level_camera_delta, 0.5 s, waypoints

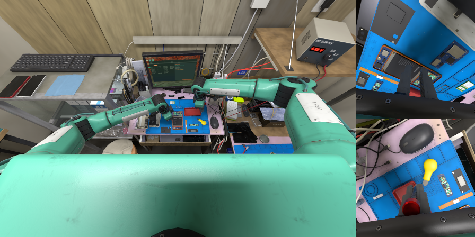R 159 660 445, 23 97 -7, -30 1 -95, 6. L -49 715 417, 26 96 12, -40 -1 92, 16. Base. Head 0 60. Camera 766, 0 87 49, 100 0 0

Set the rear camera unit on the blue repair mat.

R498500446501372499494 L512500535499611501500 B500500500
